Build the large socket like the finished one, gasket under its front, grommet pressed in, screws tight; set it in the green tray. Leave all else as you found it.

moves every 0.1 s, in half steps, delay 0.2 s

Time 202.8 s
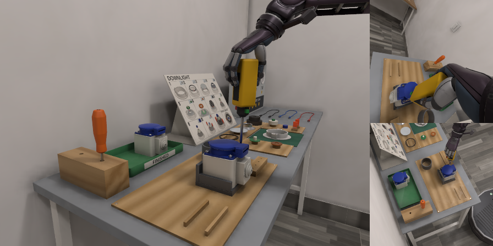C513 R535505386499600504403500478038t514514605i517563605m503565606r489564602l477560592e618464366

R497494497500510500500t500521495i500489498r501497499
R497494497502518501500
R497494497502520501500
R499494497
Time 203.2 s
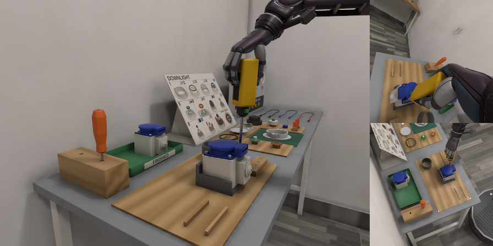C513 R534505386499600504402500480038t514514605i517563605m503565606r489565602l477560592e618464366

R499494497500504500500
R499490497500498500500
R499488497500496500500
R501488498
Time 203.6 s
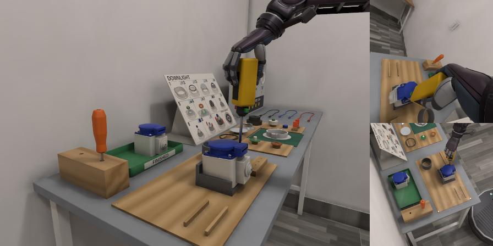C513 R534504386499600504401500484038t512514604i517563605m503565606r489565602l477560592e619463365

R499490497
hold
R499492497
hold
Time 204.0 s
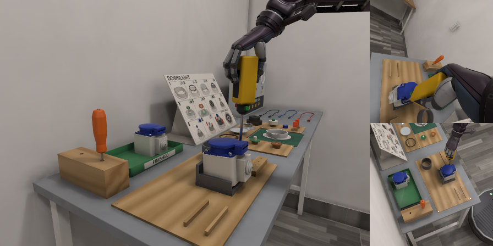C513 R534503386499600504402500483038t512514605i517563605m503565606r489565602l477560592e618463365

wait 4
R500496496
hold
hold
hold
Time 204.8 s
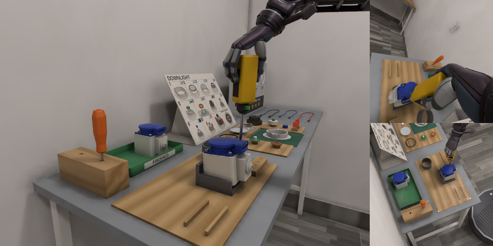C513 R535503386499600504402500483038t512514605i517563605m503565606r489565602l477560592e618463365

R505496493503494503500
R510498491506490507500
R515498489507488509500
R514498491507488509500t501522495r501497500
R513498490507486509500
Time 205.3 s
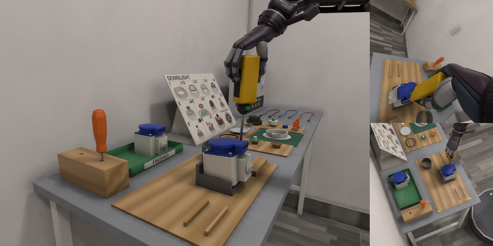C513 R536503385496600506402497478038t513514605i517563605m503565606r489565602l477560592e621464363

R510500491506488507500
R507500492505492504500
hold
Rt499522495m501492497
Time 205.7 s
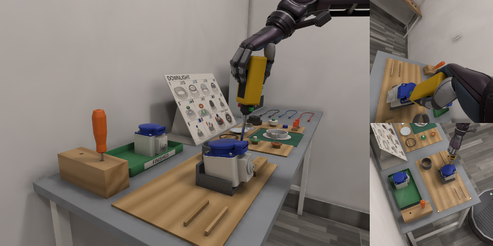C513 R538504384490599510405493470038t513514605i517563605m503565606r489564602l477560592e624467361

hold
hold
R493482502497512497500e493482502
R488466502494522493500e488470502
